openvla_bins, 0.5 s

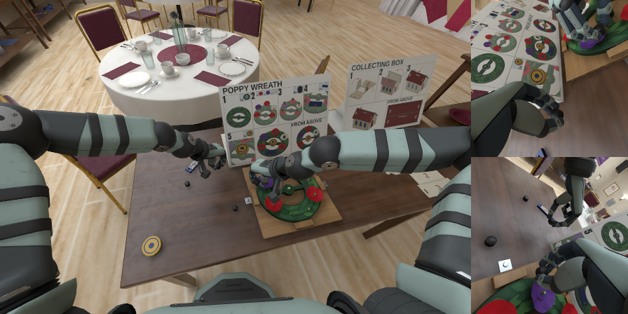R 73 82 608, -1 62 78, -70 -57 44, 11, tips 12 27 105, 20 50 106, 5 51 105, -8 35 48. L -63 30 661, 0 62 79, -70 56 -44, 12, tips 13 -27 104, 20 -52 105, 5 -52 105, -8 -35 49. Base. Camera 605, 0 -62 -79

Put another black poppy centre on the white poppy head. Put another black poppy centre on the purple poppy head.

220 106 145 128 170 181 0 128 128 128 128 128 128 128 128 128 128 128 128 213 145 109 129 128 128 0 128 128 128 128 128 128 128 128 128 128 128 128 128 128 128
